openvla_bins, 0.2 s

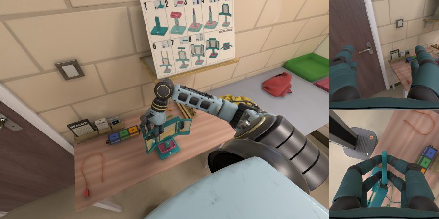R -65 111 587, -30 85 44, -79 -47 38, 1, tips 19 -8 130, 19 9 131, -19 8 131, -19 -9 130. L -509 288 147, -11 -71 70, 98 3 19, 112, tips 19 66 131, 19 -66 131, -19 -66 131, -19 66 131. Base. Head -39 50. Camera 776, 0 -65 -76

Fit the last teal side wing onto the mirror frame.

128 130 131 128 127 129 0 128 128 128 128 128 128 128 128 128 128 128 128 128 128 128 128 128 128 255 128 128 128 128 128 128 128 128 128 128 128 128 128 128 128 128 128
